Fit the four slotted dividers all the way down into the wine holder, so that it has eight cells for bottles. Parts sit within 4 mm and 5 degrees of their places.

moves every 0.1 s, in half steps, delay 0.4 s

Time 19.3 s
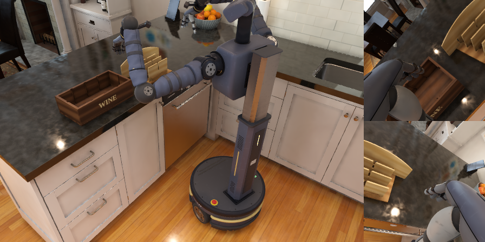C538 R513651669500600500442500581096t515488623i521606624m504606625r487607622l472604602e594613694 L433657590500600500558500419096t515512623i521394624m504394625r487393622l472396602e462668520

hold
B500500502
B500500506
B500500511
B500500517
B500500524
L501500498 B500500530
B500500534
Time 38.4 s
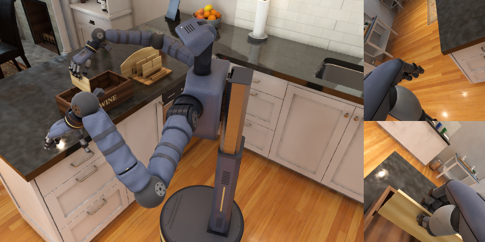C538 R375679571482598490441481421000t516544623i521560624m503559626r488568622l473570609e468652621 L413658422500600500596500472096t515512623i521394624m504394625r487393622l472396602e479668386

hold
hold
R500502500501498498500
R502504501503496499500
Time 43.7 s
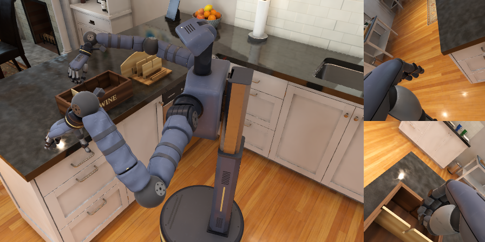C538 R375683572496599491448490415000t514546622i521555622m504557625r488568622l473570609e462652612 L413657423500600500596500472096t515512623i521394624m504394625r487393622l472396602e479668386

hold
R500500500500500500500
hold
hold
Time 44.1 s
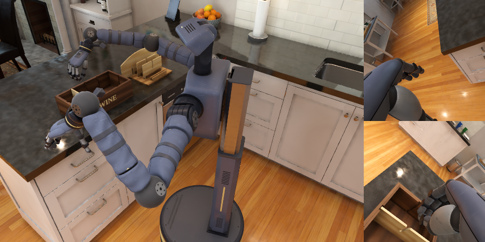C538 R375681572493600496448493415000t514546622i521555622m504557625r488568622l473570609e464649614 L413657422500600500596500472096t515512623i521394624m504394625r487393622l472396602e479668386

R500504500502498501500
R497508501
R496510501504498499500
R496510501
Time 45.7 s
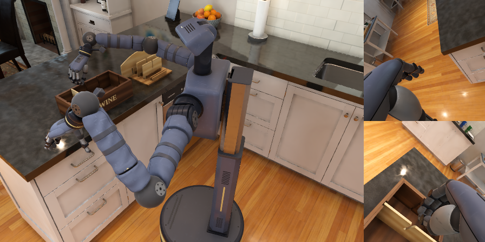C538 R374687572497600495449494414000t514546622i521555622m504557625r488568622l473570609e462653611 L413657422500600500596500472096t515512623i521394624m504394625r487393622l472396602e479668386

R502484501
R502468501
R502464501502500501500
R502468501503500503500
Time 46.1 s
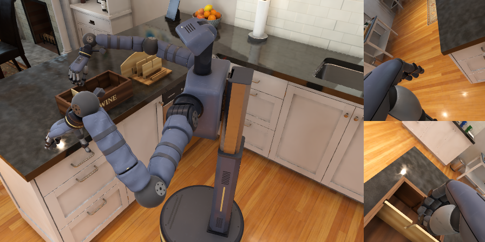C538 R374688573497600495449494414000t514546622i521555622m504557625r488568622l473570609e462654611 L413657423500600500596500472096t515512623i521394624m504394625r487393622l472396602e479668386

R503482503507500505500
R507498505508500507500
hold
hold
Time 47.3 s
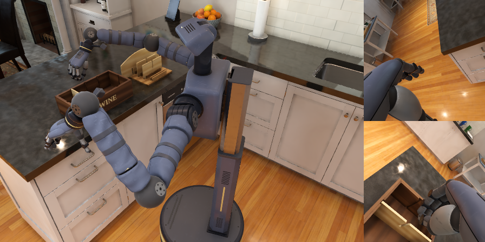C538 R375681574493600500449497414000t514546622i521555622m504557625r488568622l473570609e463650613 L413657422500600500596500472096t515512623i521394624m504394625r487393622l472396602e479668386

R500510500
R502510501
R502512501
R500510500498500495500
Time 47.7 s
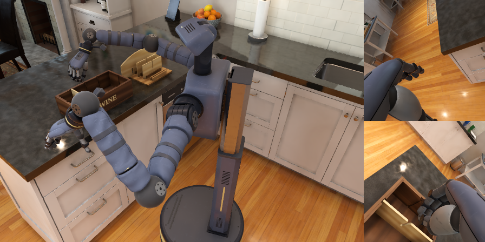C538 R375683573494600502450498413000t514546622i521555622m504557625r488568622l473570609e463651612 L413657422500600500596500472096t515512623i521394624m504394625r487393622l472396602e479668386

R497510501495500492500
R498510499496498494500
R499510502
R499510502498500499500
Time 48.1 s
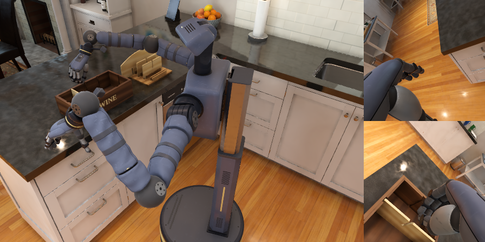C538 R375686573494600502450498413000t514546622i521555622m504557625r488568622l473570609e462652612 L413657423500600500596500472096t515512623i521394624m504394625r487393622l472396602e479668386

R499508502e502498501
hold
hold
R500500500
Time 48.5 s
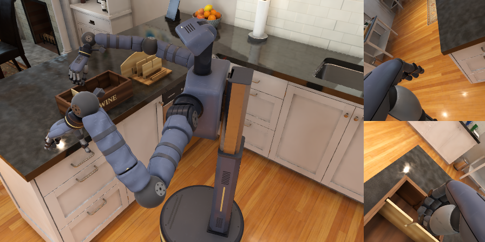C538 R375688573498600499451498413000t514546622i521555622m504557625r488568622l473570609e461653610 L413657422500600500596500472096t515512623i521394624m504394625r487393622l472396602e479668386

hold
R500494500
R500478500
R502464501
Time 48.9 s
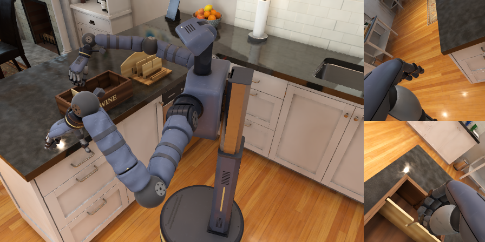C538 R375689573498600499451498413000t514546622i521555622m504557625r488568622l473570609e461653610 L413657422500600500596500472096t515512623i521394624m504394625r487393622l472396602e479668386

R502458501
R500466500504500501500
R499482502509502503500
R499500502515502505500
R499506504514502507500
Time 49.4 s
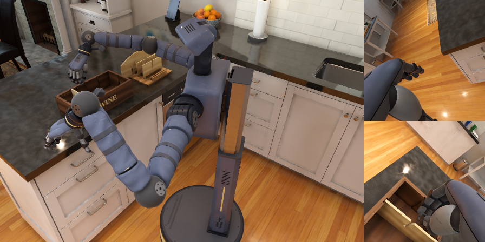C538 R375684574498600499451498413000t514546622i521555622m504557625r488568622l473570609e461650609 L413657422500600500596500472096t515512623i521394624m504394625r487393622l472396602e479668386

R501504504511502506500
R501502503
hold
hold
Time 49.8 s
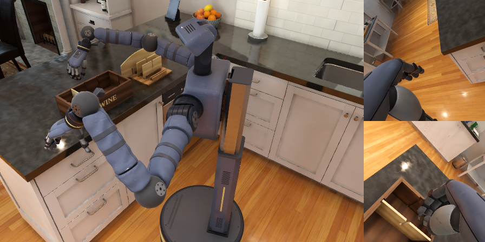C538 R374681574495600507450503414000t514546622i521555622m504557626r488568622l473570609e462647609 L413657422500600500596500472096t515512623i521394624m504394625r487393622l472396602e479668386

hold
R515500518500510500500t501483502i500509503m500507500r500496500l500497500
R531502539499520502500m500508500r500497500e541492564
R547502559496528505500t501485502l500498500
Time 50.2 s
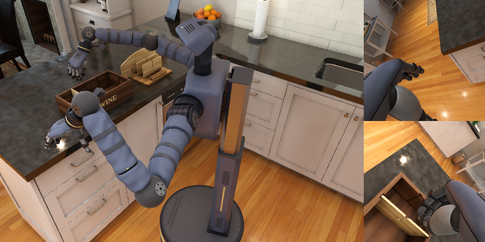C538 R374681575493599510449505414000t514546622i521555622m504557625r488568622l473570609e462647610 L413657422500600500596500472096t515512623i521394624m504394625r487393622l472396602e479668386

R558504568494532506500
R561504571495536507500
R560504571496536505500e580492572
R558504568496536505500
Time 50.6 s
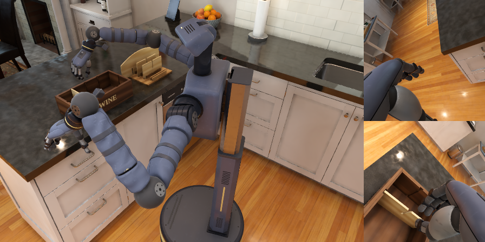C538 R380682582493599510438503422018t515531624i521564625m504564625r488565622l473567609e470646622 L413658422500600500596500472096t515512623i521394624m504394625r487393622l472396602e479668386

R558504568496536505500
R558504570496536505500
R559506572496536505500
R559506572496534505500e581504536
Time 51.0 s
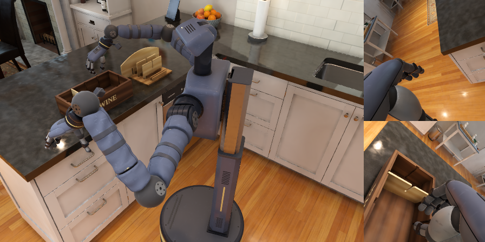C538 R393683598490599509419497442021t515529625i521564625m504565626r488565622l473567609e489645639 L413657423500600500596500472096t515512623i521394624m504394625r487393622l472396602e479668386

R558504570496534505500
R558504568497536503500
R560504571497536503500
R558504570496536505500
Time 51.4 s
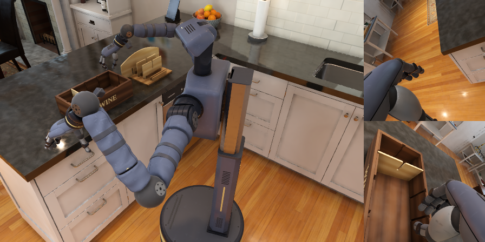C538 R406684613488599509406492466021t515529625i521564625m504565626r488565622l473567609e507647649 L413657423500600500596500472096t515512623i521394624m504394625r487393622l472396602e479668386

R558504570496536505500
R560504571496536505500
R558504570496536505500
R558504570496536505500
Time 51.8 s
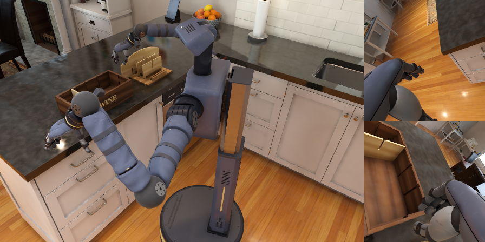C538 R419685629487599509401487493021t515529625i521564625m504565626r488565622l473567609e524651654 L413657422500600500596500472096t515512623i521394624m504394625r487393622l472396602e479668386

R558504570498536506500
R558506570498536506500
R558506570497536503500
R558506570497534503500
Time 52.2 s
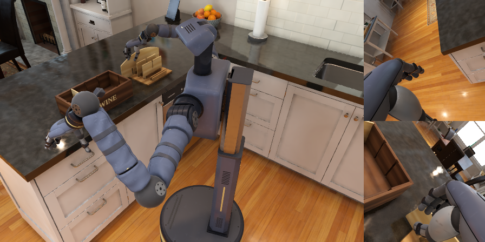C538 R432685644485598510404483521021t515529625i521564625m504565626r488565622l473567609e539656655 L413657423500600500596500472096t515512623i521394624m504394625r487393622l472396602e479668386

R556504569496534505500
R546504555496528505500
R532502539499520504500
R518500521500512500500
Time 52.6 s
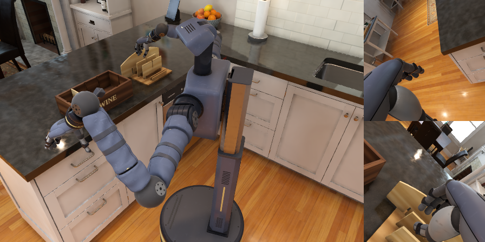C538 R444687660484598512413480546021t515529625i521564625m504565626r488565622l473567609e552661653 L413657423500600500596500472096t515512623i521394624m504394625r487393622l472396602e479668386

R504500506
hold
hold
R500520500
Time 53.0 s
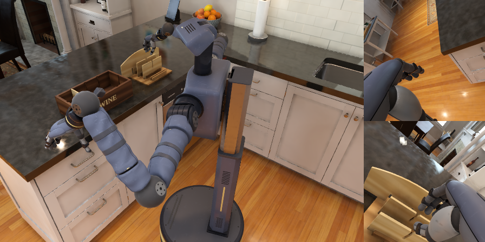C538 R452687669483598512423479560021t515529625i521564625m504565626r488565622l473567609e558663652 L413657423500600500596500472096t515512623i521394624m504394625r487393622l472396602e479668386

R500540500
R500556500e508510495
R498564499e508510495
R498558499e506506496
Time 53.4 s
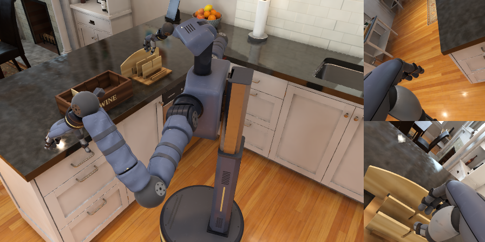C538 R452689669484598513423480560021t515529625i521564625m504565626r488565622l473567609e558663652 L413657422500600500596500472096t515512623i521394624m504394625r487393622l472396602e479668386

R500548500e505502498
R500540500e503504499
R500530500
R500516500
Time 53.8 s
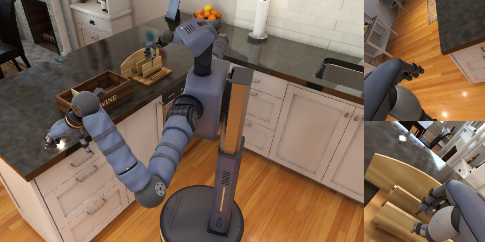C538 R452702669484598513423480560021t515529625i521564625m504565626r488565622l473567609e559664651 L413657423500600500596500472096t515512623i521394624m504394625r487393622l472396602e479668386

hold
hold
hold
Rt501514498i500492498m500495501
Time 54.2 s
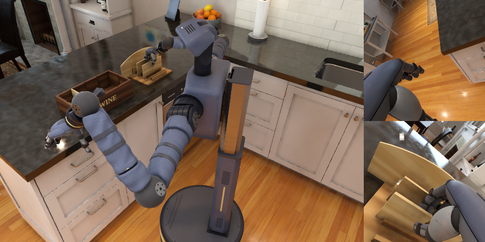C538 R452708669484598513423479560021t515529625i521564625m504565626r488565622l473567609e560665651 L413657423500600500596500472096t515512623i521394624m504394625r487393622l472396602e479668386

Ri500491497
Rt502514498i500491497m500494500
Rt502512497i500491497m500495499
Rt502516495i500491497
Rt502519492i500491496
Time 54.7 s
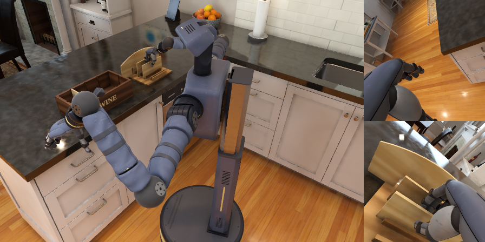C538 R452708669484598513423480560006t516538623i521558624m504562627r488565622l473567609e560665651 L413657423500600500596500472096t515512623i521394624m504394625r487393622l472396602e479668386

Rt502520492m500497498
Rt502520491m499495497
Rt501521490m499493496
Rt501521489m500491496
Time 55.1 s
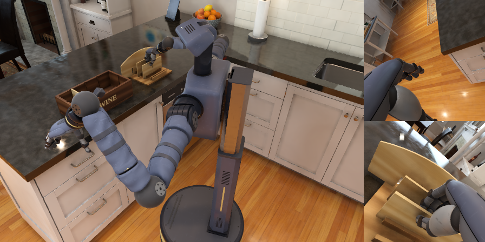C538 R452708669484598513423480560001t517542624i522558624m504559626r488565622l473567609e560665651 L413657423500600500596500472096t515512623i521394624m504394625r487393622l472396602e479668386

hold
R500500500
R500496500
R501472498
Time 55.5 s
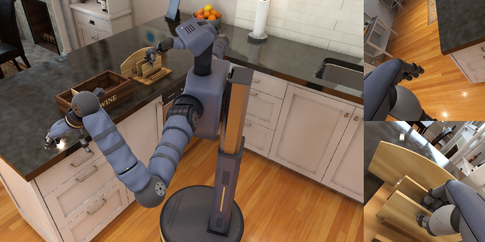C538 R452708669484598512423480560001t516544623i523559624m503559626r488565622l473567609e560665651 L413657423500600500596500472096t515512623i521394624m504394625r487393622l472396602e479668386

R501444498
R498418495500498500500
R491402488500494500500
R480404474502484501500
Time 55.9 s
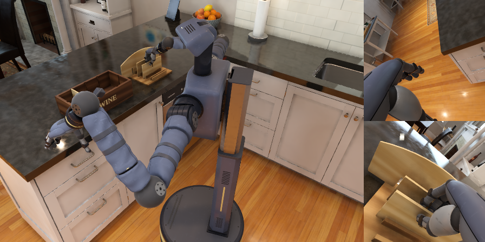C538 R452706669484598512423480560001t516544623i523559624m503559626r488565622l473567609e560665651 L413657423500600500596500472096t515512623i521394624m504394625r487393622l472396602e479668386

R466416458503474499500
R456440446503468499500
R450462437502466501500
R449480437502464501500
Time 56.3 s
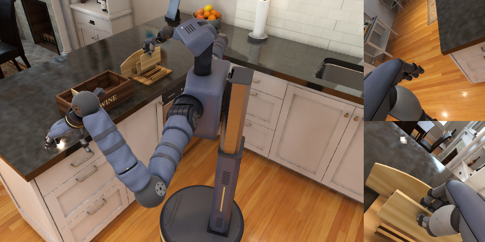C538 R450687666483598512419479555000t516544623i523559624m503559626r488565622l473567609e557663652 L413657423500600500596500472096t515512623i521394624m504394625r487393622l472396602e479668386

R450492437503464499500
R450498437502464501500e459476502
R449500437502462501500
R449498437502462501500
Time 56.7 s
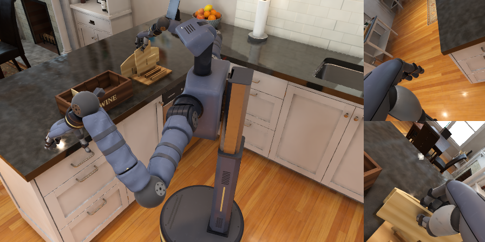C538 R439677653481598509408479532000t516544623i523559624m503559626r488565622l473567609e547659654 L413657423500600500596500472096t515512623i521394624m504394625r487393622l472396602e479668386

R451500435501464498500
R450498437500464500500
R449500437502464501500
R449498437502464501500
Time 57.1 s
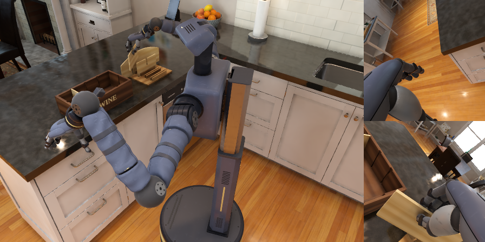C538 R428677639479598505402479505000t516544623i523559624m503559626r488565622l473567609e537654655 L413657423500600500596500472096t515512623i521394624m504394625r487393622l472396602e479668386

R450498437502464501500e436484489
R450498437502464501500e437480486
R449500437502464501500
R449498437503464499500
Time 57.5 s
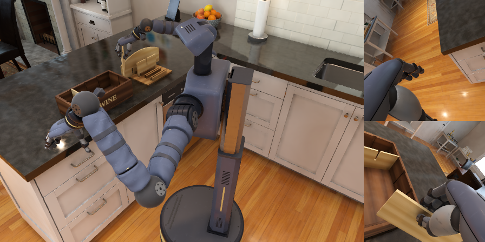C538 R416677625479598500405480477000t516544623i523559624m503559626r488565622l473567609e524651654 L413657423500600500596500472096t515512623i521394624m504394625r487393622l472396602e479668386

R449498437503464499500
R450500437502464501500
R450500437502464501500
R450500437502464501500
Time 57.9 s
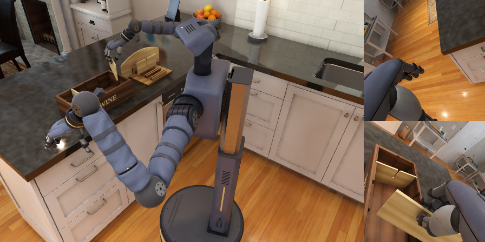C538 R405677610480598496415481452000t516544623i523559624m503559626r488565622l473567609e509648650 L413657423500600500596500472096t515512623i521394624m504394625r487393622l472396602e479668386

R452504440502464501500e425502454
R462512452502472501500
R474516467502482501500
R486512484500490500500
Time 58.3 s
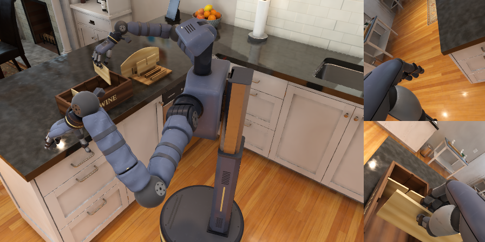C538 R394677596482598492431482430000t516544623i523559624m503559626r488565622l473567609e491649642 L413657423500600500596500472096t515512623i521394624m504394625r487393622l472396602e479668386

hold
hold
hold
hold
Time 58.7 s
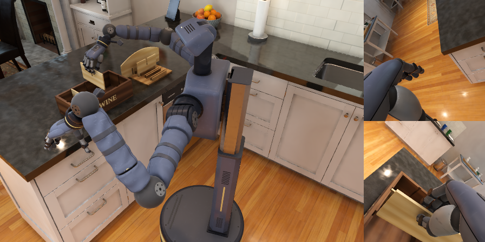C538 R388680588484598490443483419000t516544623i523559624m503559626r488565622l473567609e481650635 L413657422500600500596500472096t515512623i521394624m504394625r487393622l472396602e479668386

hold
R502502501
R502506501497502501500
R502510501
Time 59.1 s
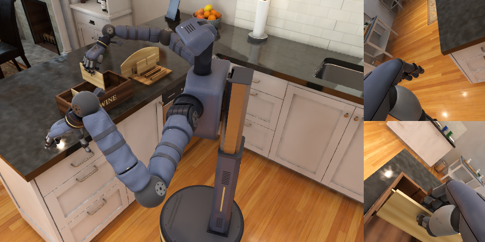C538 R388679588484598490443482419000t516544623i523559624m503559626r488565622l473567609e481650635 L413657423500600500596500472096t515512623i521394624m504394625r487393622l472396602e479668386

R499510502496500501500
R499510502
R500510500
R501512498
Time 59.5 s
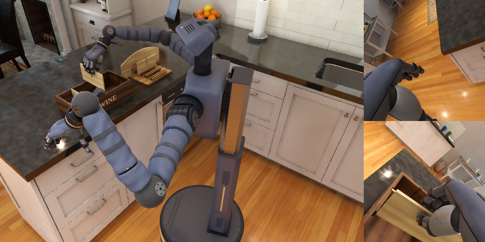C538 R388681588483598489443481420000t516544623i523559624m503559626r488565622l473567609e482651636 L413657423500600500596500472096t515512623i521394624m504394625r487393622l472396602e479668386

R500512500
R499510502499500497500
R499508502494500494500
R500508500494500494500
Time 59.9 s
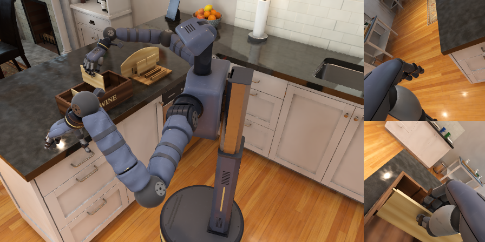C538 R388683588483598488443480420000t516544623i523559624m503559626r488565622l473567609e482653636 L413657423500600500596500472096t515512623i521394624m504394625r487393622l472396602e479668386

R500508500
R499510502499500497500
R499510502
hold
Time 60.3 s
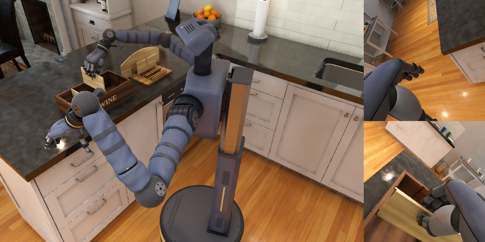C538 R388686588486598485442480421000t516544623i523559624m503559626r488565622l473567609e481655636 L413657423500600500596500472096t515512623i521394624m504394625r487393622l472396602e479668386

R500502500
R500500500
hold
R500500500
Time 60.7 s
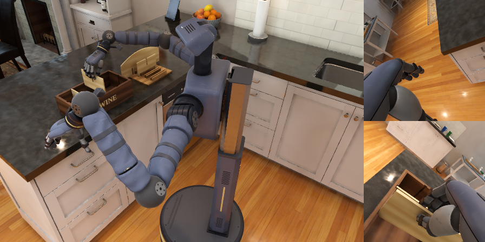C538 R387687589488598484442480421000t516544623i523559624m503559626r488565622l473567609e481656635 L413657423500600500596500472096t515512623i521394624m504394625r487393622l472396602e479668386

R500514500
R500530500500502500500
R501540503
R501544503e507512505
R500542500
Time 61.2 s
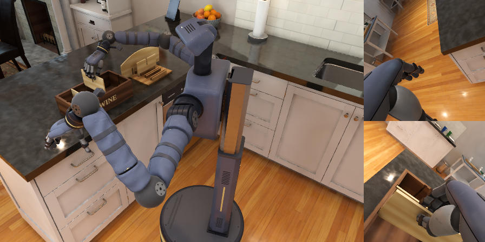C538 R387688589488598484442480421000t516544623i523559624m503559626r488565622l473567609e481657635 L413657422500600500596500472096t515512623i521394624m504394625r487393622l472396602e479668386

R500542500
R500542500
R502542501
R502534501
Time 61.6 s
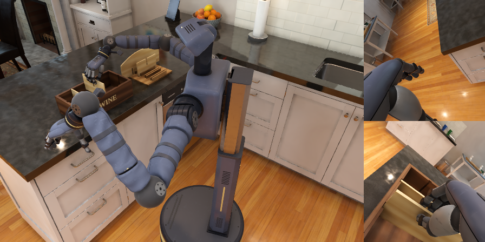C538 R387697589488598484441480421000t516544623i523559624m503559626r488565622l473567609e481660636 L413657423500600500596500472096t515512623i521394624m504394625r487393622l472396602e479668386

R500524500
R500512500
Rt499509496m502496499
Rt500514494m502494499
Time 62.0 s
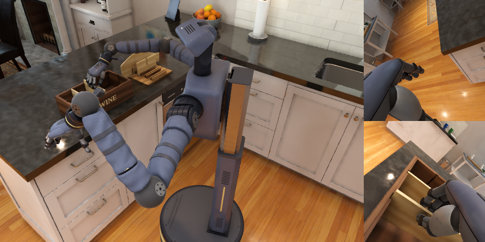C538 R387706589488598484441480421000t516544623i523559624m503559626r488565622l473567609e482665636 L413657423500600500596500472096t515512623i521394624m504394625r487393622l472396602e479668386

Rt500518492m502493498
Rt500515493i499492497m501494498
Rt500506498i500497499m500498499
Rt500499500i500501500m499501500r500501500l500501500
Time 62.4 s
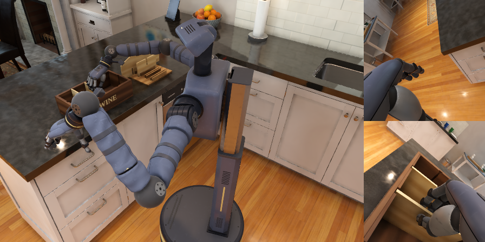C538 R387709589488598484441480421001t516543623i523559624m504559626r488565622l473567609e482666636 L413657422500600500596500472096t515512623i521394624m504394625r487393622l472396602e479668386

Rt500498500i500502500m499502499r500502500l500502500
R500496500t500497500i500503500m499503499r500504500l500504500
R500476500t500496500i500504500m500504500r500505500l500505500
R500448500t499491501i499506501m500504500r500502500l500503500
R504422501t499491501i499504501r500498500l500499500e504458501
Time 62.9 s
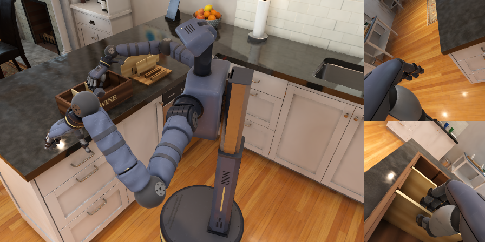C538 R387708589488598484441480421004t517541623i523561624m505561627r488566622l472568609e482665636 L413657422500600500596500472096t515512623i521394624m504394625r487393622l472396602e479668386

R506408506500504500500t499493501i499500501m500501499r500495500l500496500
R519424528500516500500t499496501i499497501l500496500
R534450553500528500500t500497500i499498500r500498500l500497500
R543476569499534502500
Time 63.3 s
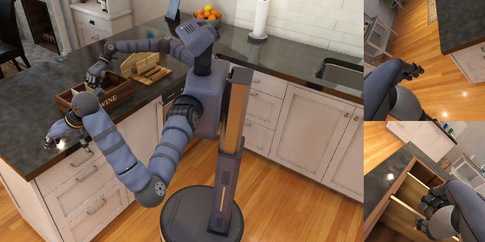C538 R387698589487598484441480422017t516534624i522567625m504565626r488569622l472572609e482660636 L413657423500600500596500472096t515512623i521394624m504394625r487393622l472396602e479668386

R545492570499534502500t500499500e576484542
R545500570498534499500
R544500567498536499500
R542502566501536498500
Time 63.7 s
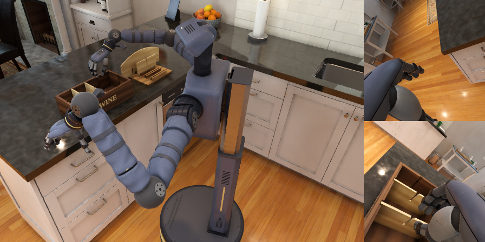C538 R394686599484598487428480433020t515529624i521565625m504565625r488565622l472568609e492654643 L413657422500600500596500472096t515512623i521394624m504394625r487393622l472396602e479668386

R544502567501536498500
R543502569500536500500
R543502569500536500500e563500514
R544500567500536500500e560500511
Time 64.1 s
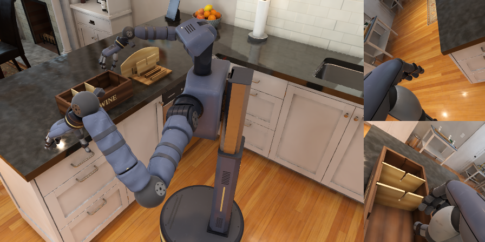C538 R403686614481598491413479455021t515529624i521565625m504565625r488565622l472567609e509652651 L413657422500600500596500472096t515512623i521394624m504394625r487393622l472396602e479668386

R544500567500536500500e559504509
R543502569500534500500e556506505
R543500569500534500500
R544500567501536498500
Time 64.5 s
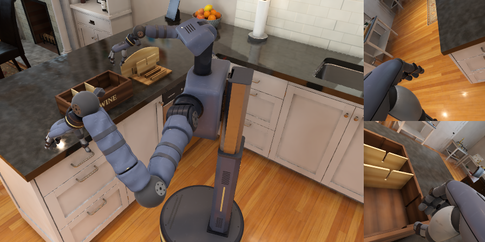C538 R413687629479598496404479481021t515529624i521565625m504565625r488565622l472567609e523653654 L413657423500600500596500472096t515512623i521394624m504394625r487393622l472396602e479668386

R542500566501536498500
R541500568500536500500
R543502569500536500500
R544502567500536500500
